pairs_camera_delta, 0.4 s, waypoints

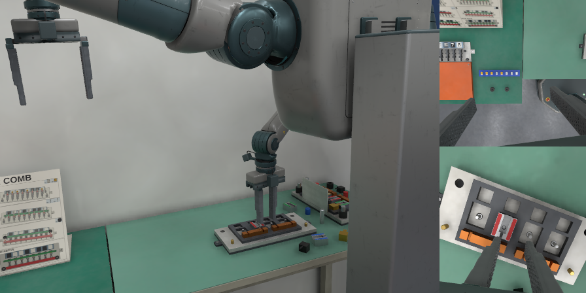R 156 237 1208, 4 97 25, 84 -17 51, 42. L -370 -114 819, 5 97 25, 88 -16 45, 128. Base. Camera 608, -5 -97 -25

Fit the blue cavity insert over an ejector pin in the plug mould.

R: position x=+96 y=+0 z=-35 rotation rx=-1.7 ry=-35.4 rz=-9.3 grip=+14 | L: position x=+1 y=-1 z=+0 rotation rx=+0.0 ry=+0.0 rz=+0.0 | base forward=+0 left=+0 turn_left=+0.0
